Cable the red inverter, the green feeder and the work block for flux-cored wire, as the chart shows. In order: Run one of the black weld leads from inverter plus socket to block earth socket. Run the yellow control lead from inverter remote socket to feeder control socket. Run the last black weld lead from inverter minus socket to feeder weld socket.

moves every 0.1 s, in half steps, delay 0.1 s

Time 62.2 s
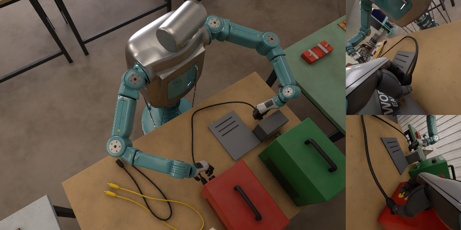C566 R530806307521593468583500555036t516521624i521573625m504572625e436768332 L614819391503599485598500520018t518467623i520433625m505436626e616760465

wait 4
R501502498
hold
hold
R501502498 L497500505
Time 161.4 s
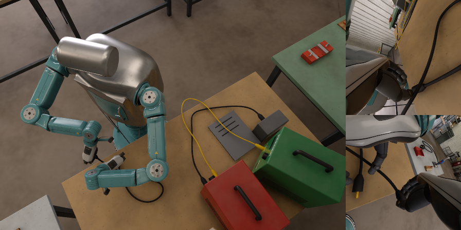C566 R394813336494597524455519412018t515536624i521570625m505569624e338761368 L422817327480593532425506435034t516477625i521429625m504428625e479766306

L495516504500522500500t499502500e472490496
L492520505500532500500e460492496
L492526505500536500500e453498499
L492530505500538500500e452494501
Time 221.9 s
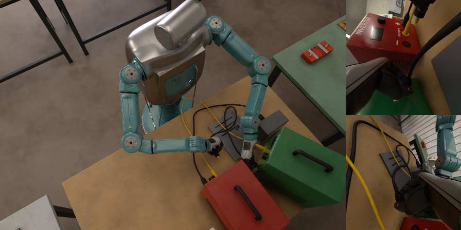C566 R548818340523593471577500564017t517530624i521563625m505562625e449774339 L594818325546578458548518586016t517471625i519440625m504440624e603766433

hold
hold
R504498490499500497500 L499500502t503472490i501519493m501508497
R510500480 L503500499t501490497i501507498m500503499
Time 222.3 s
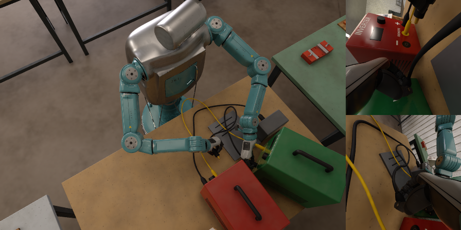C566 R548818340523593471577500564017t517530624i521563625m505562625e449774339 L594819325546578458548518586016t516471625i519440625m504440624e603766433

R516500470498498499500 Lt500501500i500499500m500499500
R522498462497498498500 L502500501i499498500
R525498457497498498500 Lt500501500i499498500m500498500
R524500458497498498500 Lt500501500i499498500m500497500
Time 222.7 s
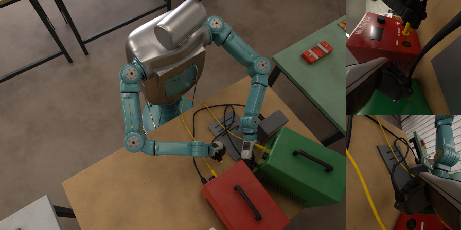C566 R552818333525592470577500564017t517530624i521563625m505562625e452774339 L594818325546579459548517586021t516474625i519437626m504438624e602766433

R519500462 Lt500504499i500494499m500494500
R516500470499500497500 L499498502t499507499i501489499m500487500
R513500475t499521493 L494488506t499505500i502492500m500491501
R512498481498500499500 L486476510t499502500m500496501
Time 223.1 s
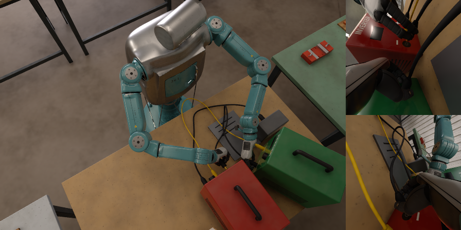C566 R556819326526592469576499564017t517530624i521563625m505562625e458773340 L594818325546579459547517586034t516478624i519429625m504429624e603766433

R510498485 L479464518e517480511
R506500490 L475458525i501500500
L477462521
R502498497 L483470515
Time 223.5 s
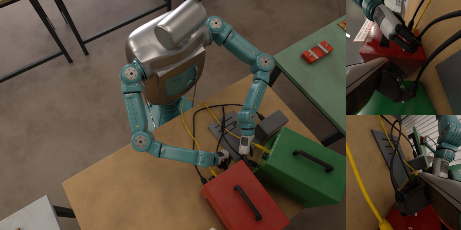C566 R558819323526591469577500564017t517530624i521563625m505562625e461773340 L589811329546578459547517586037t515479624i521427625m504428625e606763435

L490482508
hold
hold
hold
hold
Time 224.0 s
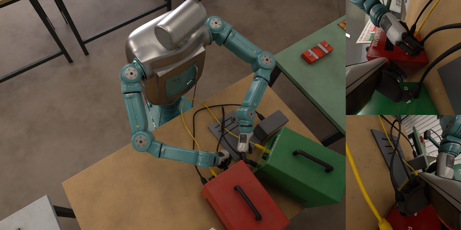C566 R558819323526591469577500564017t517530624i521563625m505562625e461773340 L588807331546579459547517586037t515479624i521427625m504428625e607761436

hold
L498502499
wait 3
Rt500529488i499479492m500489495
Rt501534485i499477490m500488494
R504498493i498476490m500487494
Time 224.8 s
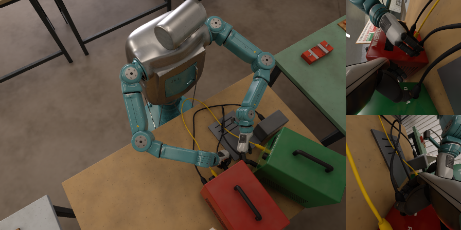C566 R558819323526591469577500564017t517530624i522563625m505561625e461773340 L587808331546579459547517586037t515479624i521427625m504428625e607761436

R506498490
R507498485
R506498480
R505496477
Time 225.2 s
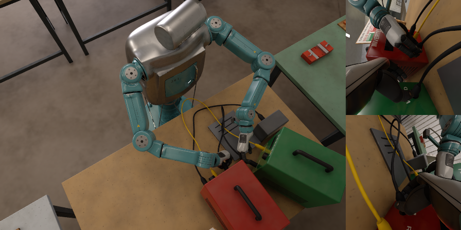C566 R559819322526591469576500565016t517531624i517563625m505561625e463773340 L588808331546579459547517586037t515479624i521427625m504428625e607761436

R507496474
R508496469t501533485m500488495
R508494465
hold
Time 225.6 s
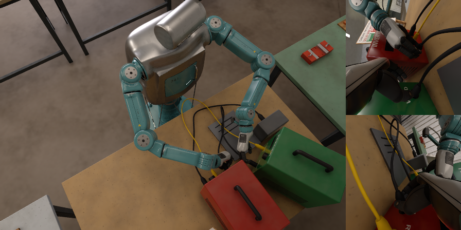C566 R560819321526592471575500566016t520531623i517563625m505561625e465772341 L587807331546578459547517586037t515479624i521427625m504428625e607761436

hold
hold
R504496467
R504498464
hold
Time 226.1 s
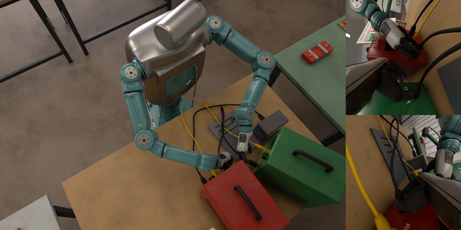C566 R560818321526592471575500566015t522533623i517564625m505561625e465772341 L587807331546578459547517586037t515479624i521427625m504428625e607761436

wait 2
R505498465
hold
R504498464
hold
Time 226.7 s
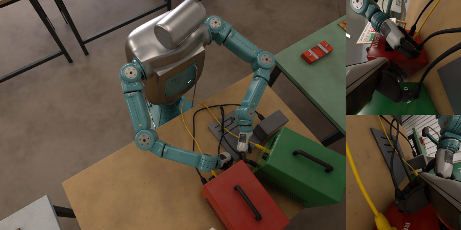C566 R560818320526592471575500567014t523533623i517564625m505562625e466772341 L587807331546578459547517586037t515479624i521427625m504428625e607761436

hold
R503500473
R500500481
R499500487
R499500494
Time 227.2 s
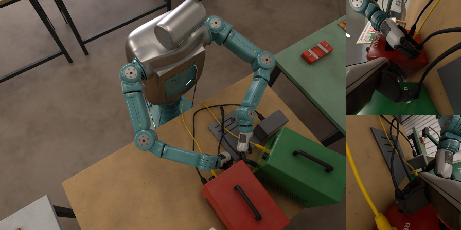C566 R560818320527592470575500566015t522533623i517564625m504562625e465772341 L587807331546578459547517586037t515479624i521427625m504428625e607761436

R498500499
R498500503e490494496
R498498503
R498498503t500532486
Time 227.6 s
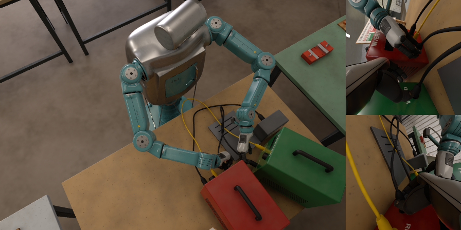C566 R559819321527591469576500565015t520533623i516564625m504562625e463772340 L588808330546579459547517586037t515479624i521427625m504428625e607761436

L500500500
hold
hold
R497500501498494499500
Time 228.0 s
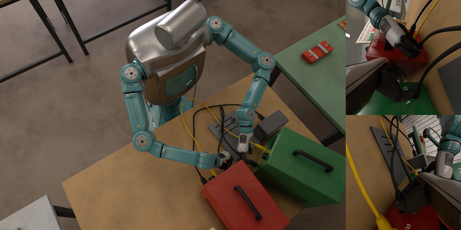C566 R559819321527591468576500565015t520532624i516563625m504562625e462772340 L588808330546579459547517586037t515479624i521427625m504428625e607761436

R497500498497490498500t501533485m501488495
R497500498497492498500
hold
hold
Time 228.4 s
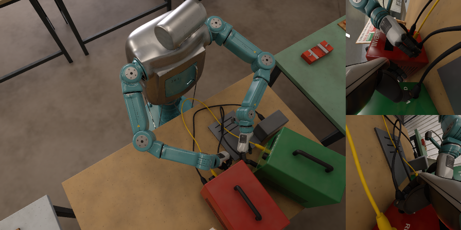C566 R559819321529590468573501569015t521532624i516564625m504562625e463772340 L588808331546579459547517586037t515479624i521427625m504428625e607761436

R499500494
R501498491
R500498488
R500498486
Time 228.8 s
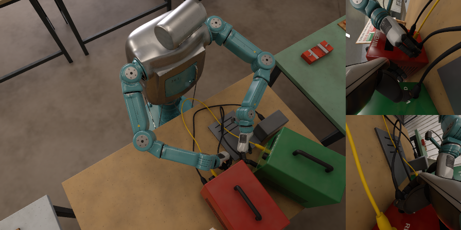C566 R559819321529590469573500569015t522533624i516564625m504562625e463772340 L588808331546579459547517586037t515479624i521427625m504428625e607761436

R500498486
hold
hold
R502500482
R501500479
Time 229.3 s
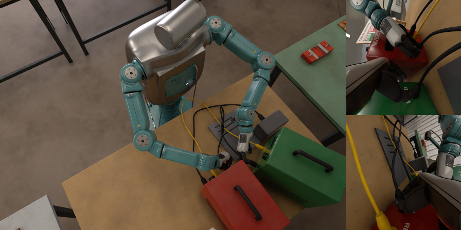C566 R559818321529590469572500569015t522533624i516564625m504562625e463772340 L588808331546579459547517586037t515479624i521427625m504428625e607761436

R501500477
R502500475
R502500475
hold
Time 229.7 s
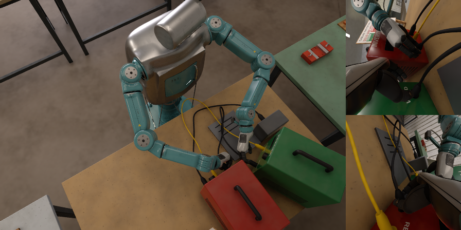C566 R560819320529591469572500570015t523533623i516564626m504562625e464772341 L587807331546578459547517586037t515479624i521427625m504428625e607761436

hold
R503498476
R506498475
R508498476
R508498476
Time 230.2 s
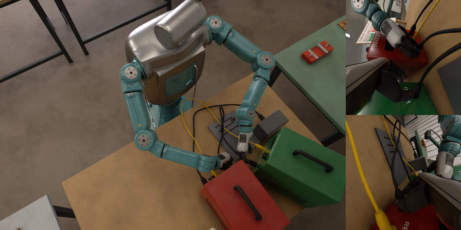C566 R560819320529591470572500570014t524534623i516564626m505562625e465772341 L587807331546578459547517586037t515479624i521427625m504428625e607761436

hold
hold
R507496474
R508496472
hold
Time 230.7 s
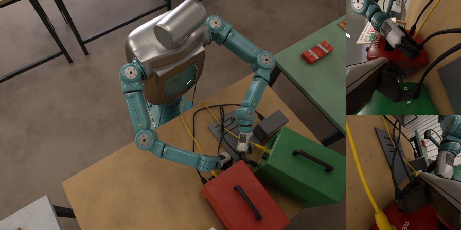C566 R560819320529591470572500570014t524534623i516564626m505562625e466772341 L587807331546578459547517586037t515479624i521427625m504428625e607761436

R509496470
hold
hold
hold
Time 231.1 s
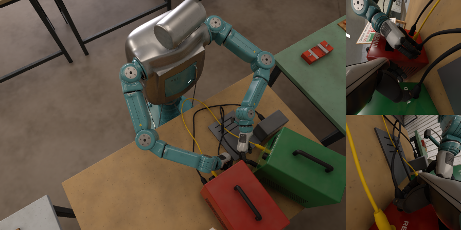C566 R560818319529591470571500570014t526534623i517564626m505562625e466772341 L587807331546578459547517586037t515479624i521427625m504428625e607761436

R506498471498504496500
R505498470498502496500
R502498471497500498500
R502498471
R502498471497502498500
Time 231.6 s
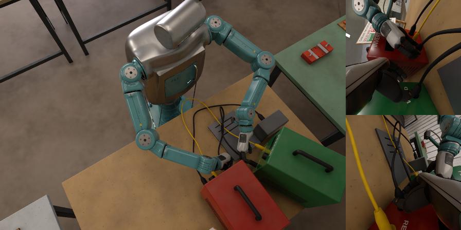C566 R560818319530591471570500572013t526535623i517565626m505562625e466772341 L587807331546578459547517586037t515479624i521427625m504428625e607761436

hold
hold
R501500487498504499500t497522491i503478492m500490496
R500498500500500500500t498508498i502493499m500496499
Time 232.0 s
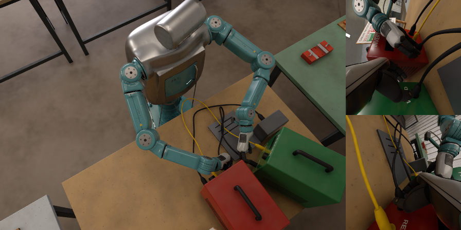C566 R560818319530591471569500573013t526536623i517565626m505562625e467771341 L587807331546578459547517586037t515479624i521427625m504428625e607761436

R499498502t500499500i499500500m500501500
Ri499501500m500502500
Rt500499499i499502499m500502499
R500500500500502500500t500499500i499502500m500502500
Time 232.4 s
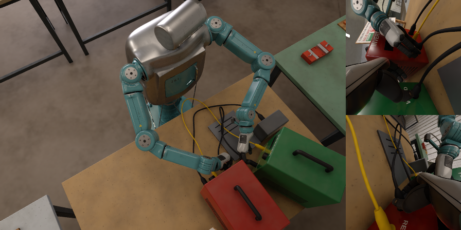C566 R560818319530591471568500573018t526533623i517567626m504564626e466772341 L588808330546579459547517586037t515479624i521427625m504428625e607761436

R501500503502508501500t498494500i499505499m500505500
R498500506503516502500t493491501i501504500m500505500
R499500509503522502500t491492501i502501499m500504500
R498502511503526502500t492496501i503499500
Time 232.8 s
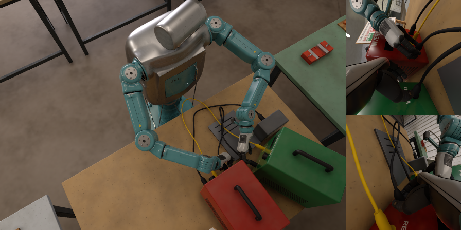C566 R560818320528591471573500569027t524528624i517572626m504568625e465772341 L588808330546579459547517586037t515479624i521427625m504428625e607761436

R499500509503526502500
R497500508503520502500i502499500
R500500504502510501500t499500500
Rt499500500i501500500
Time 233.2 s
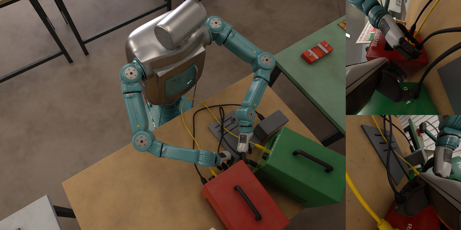C566 R559818322521593469583500555032t516523625i520571625m504570625e462772340 L588808331546579459547517586037t515479624i521427625m504428625e607761436

R500500500
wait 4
R499502497
hold
R500500500500502500500
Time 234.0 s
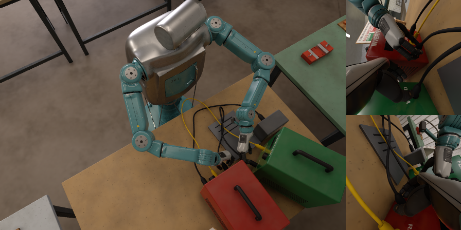C566 R559818322521593468584500554032t515523625i521570625m504570625e462772340 L588808331546579459547517586037t515479624i521427625m504428625e607761436

R500500500
hold
hold
Rt500505500i500495500m500495500
hold
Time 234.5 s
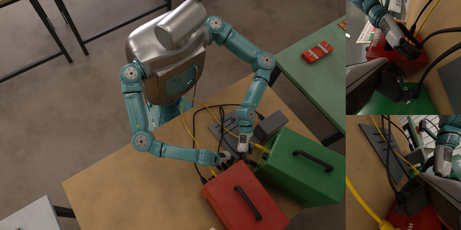C566 R559819322520593468585500553032t515523625i521570625m504570625e462772340 L588808331546579459547517586037t515479624i521427625m504428625e607761436

Rt500505500i500495500m500495500
Rt500505500i500495500m500495500
Rt499504500i500499500m500498500
Rt500501500i500498500
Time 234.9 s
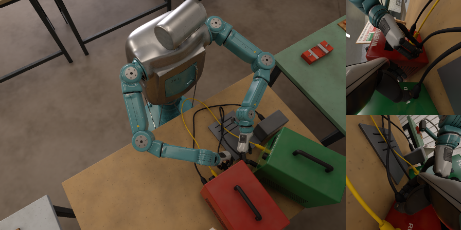C566 R559819322520593468584500554021t516529625i521565626m504565626e462772340 L588808331546579459547517586037t515479624i521427625m504428625e607761436

Rt501513496i500491497m500495498
Rt503526490i499482494m500491496
Rt504534484i499476490m500487494
hold
Rt504533485i499476490m501487495
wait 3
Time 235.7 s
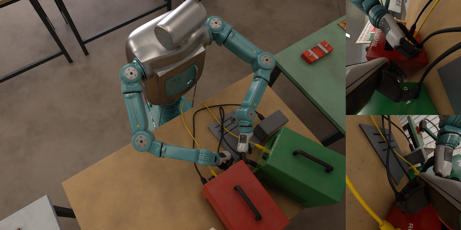C566 R559819322520593468584500554017t515532624i518564625m504564625e462772340 L588808331546579459547517586037t515479624i521427625m504428625e607761436

R500498500500500500500
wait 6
R501496498
hold
hold
R500498500
hold
R501498498500500500500
R500498493500498500500t503533485i502475490
R500498488
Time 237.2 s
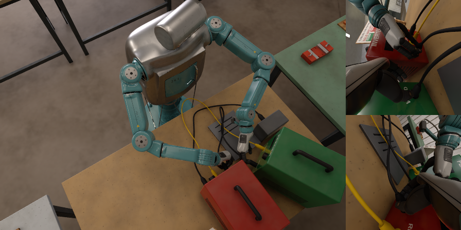C566 R559818322520593468584500554017t515532624i518564625m504563625e462772340 L588808330546579459547517586037t515479624i521427625m504428625e607761436

R503498483500498500500
R504498479
R504498474i498476490
R505498473
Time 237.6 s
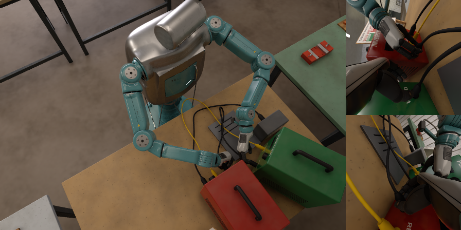C566 R559818321520593470583500556017t518532624i522564626m505563625e463772340 L587807331546578459547517586037t515479624i521427625m504428625e607761436

Rt502533485
hold
hold
R500498488e495492497
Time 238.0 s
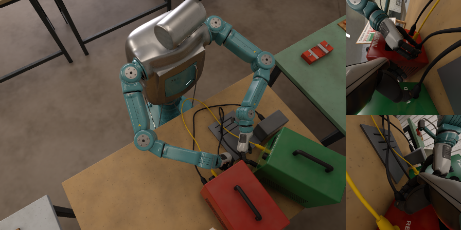C566 R559818320521593470583500556017t518532624i522564626m505564625e464772340 L587807331546578459547517586037t515479624i521427625m504428625e607761436

R498498496497506498500
R496498502498506499500
R496498507
R497498508500502500500
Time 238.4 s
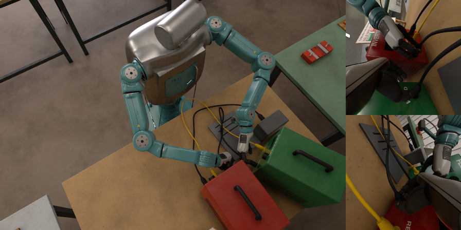C566 R559818320520593469584500555017t516532624i522564625m505564625e463771340 L588808330546579459547517586037t515479624i521427625m504428625e607761436

hold
hold
R499498502t503526490i499482494m500490496 L498484518503504502500
R499498497t501509498i500494499m500496499 L495466537506508502500
